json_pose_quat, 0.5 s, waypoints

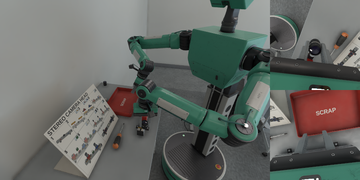R 500 -271 173, 29 -30 -91, -71 -70 0, 40. L 626 49 182, 1 0 -100, 87 -50 1, 30. Base. Camera 950 506 744, -43 -73 -54, -86 51 -1
{"right": {"position": [0.500, -0.271, 0.173], "rotation": [0.083, 0.901, -0.377, 0.198], "gripper": 0.040}, "left": {"position": [0.626, 0.049, 0.182], "rotation": [0.003, 0.866, 0.501, 0.002], "gripper": 0.030}, "base": [0.000, 0.000, 0.000]}

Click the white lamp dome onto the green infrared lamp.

{"right": {"position": [0.592, -0.410, 0.094], "rotation": [0.083, 0.899, -0.377, 0.208], "gripper": 0.051}, "left": {"position": [0.625, 0.047, 0.183], "gripper": 0.020}}
